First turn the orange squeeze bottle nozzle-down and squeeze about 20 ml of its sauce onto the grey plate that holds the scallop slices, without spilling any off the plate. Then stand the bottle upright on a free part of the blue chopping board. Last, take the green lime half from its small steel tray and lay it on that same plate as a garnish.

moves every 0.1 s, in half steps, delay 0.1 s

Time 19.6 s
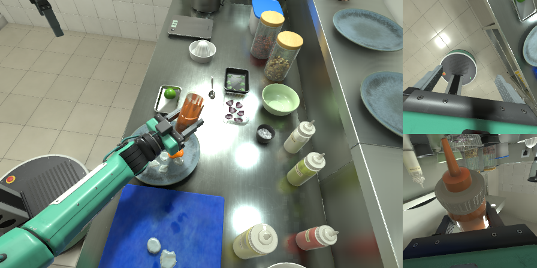C557 R502625353573493568432500573057e420591240 L400592398500600500562500422110e336552465

hold
hold
hold
hold
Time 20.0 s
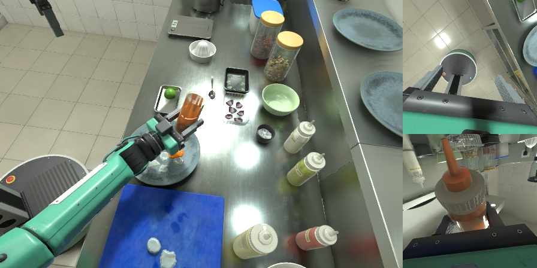C557 R502624353573493568432500573057e420591240 L400592398500600500562500422110e336552465

hold
R496496499500500500507
hold
hold
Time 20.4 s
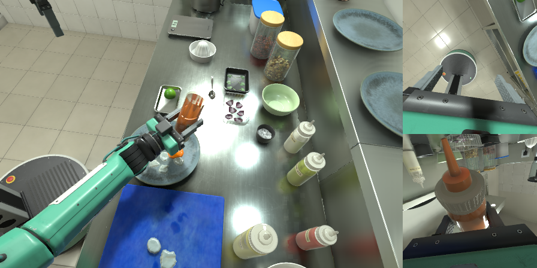C557 R502625353573493568432500573057e420591240 L400592398500600500562500422110e336552465

hold
hold
R496496501499500498490
hold
